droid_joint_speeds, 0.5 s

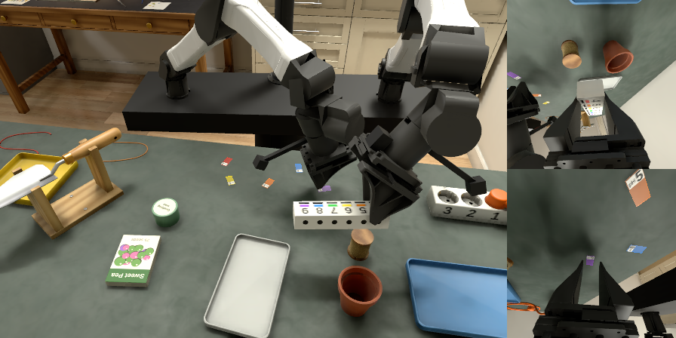R joints 47 53 61 55 70 -53, 381 85 30, -13 37 -92, -97 -22 5, 28. L joints 10 45 52 64 59 -75, 568 156 141, 18 -56 -81, 98 5 19, 40. Camera 974 0 580, -75 -7 -66, -8 100 -2

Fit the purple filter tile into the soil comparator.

[0.05, 0.02, 0.11, -0.22, 0.06, 0.03, 0.62, 0.00, 0.00, 0.00, 0.00, 0.00, 0.00, 0.61]
